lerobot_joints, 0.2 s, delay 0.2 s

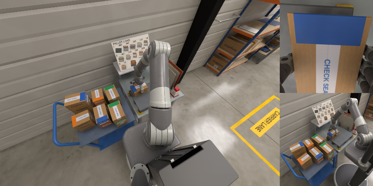R joints 27 54 16 95 -34 39 -9, 616 -141 141, 0 0 -100, 100 5 0, 120, tips 0 -71 177, 30 72 179, 0 72 179, -30 72 179. Torso joints 842. Base. Camera 5 127 1000, 51 -24 -82, -42 -91 0
{"j1.pos": 26.7, "j2.pos": 54.2, "j3.pos": 16.4, "j4.pos": 95.4, "j5.pos": -34.2, "j6.pos": 39.3, "j7.pos": -9.3, "grip.pos": 79, "thumb_x.pos": 0.0, "thumb_y.pos": -71.1, "thumb_z.pos": 176.7, "index_x.pos": 30.3, "index_y.pos": 71.9, "index_z.pos": 179.3, "middle_x.pos": 0.0, "middle_y.pos": 72.0, "middle_z.pos": 179.3, "ring_x.pos": -30.3, "ring_y.pos": 71.7, "ring_z.pos": 179.1, "t1.pos": 842.4, "forward.pos": 0.0, "left.pos": 0.0, "turn_left.pos": 0.0}

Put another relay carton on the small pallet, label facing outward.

{"j1.pos": 26.7, "j2.pos": 52.2, "j3.pos": 16.9, "j4.pos": 96.1, "j5.pos": -33.9, "j6.pos": 40.8, "j7.pos": -9.9, "grip.pos": 88, "thumb_x.pos": 0.0, "thumb_y.pos": -79.1, "thumb_z.pos": 175.7, "index_x.pos": 30.3, "index_y.pos": 76.8, "index_z.pos": 178.3, "middle_x.pos": 0.0, "middle_y.pos": 77.0, "middle_z.pos": 178.3, "ring_x.pos": -30.3, "ring_y.pos": 76.7, "ring_z.pos": 178.1, "t1.pos": 842.4, "forward.pos": 0.0, "left.pos": 0.0, "turn_left.pos": 0.0}
